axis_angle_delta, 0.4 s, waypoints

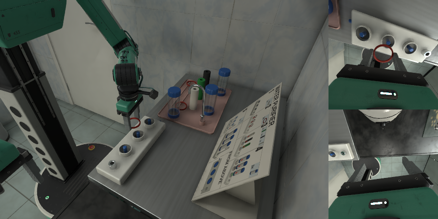R 466 -433 1065, 0 0 -100, 0 -100 0, 110. L 466 -4 909, -1 0 -100, 1 -100 0, 58. Base. Camera 798 -483 1429, -30 72 -63, 93 38 -1

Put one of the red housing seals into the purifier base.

right position: 0.0 0.0 0.0
left position: 1.3 -8.7 -0.3; rotation: -0.71 -0.70 -0.09 0.4; gripper: 5.0
base: 0.0 0.0 0.0
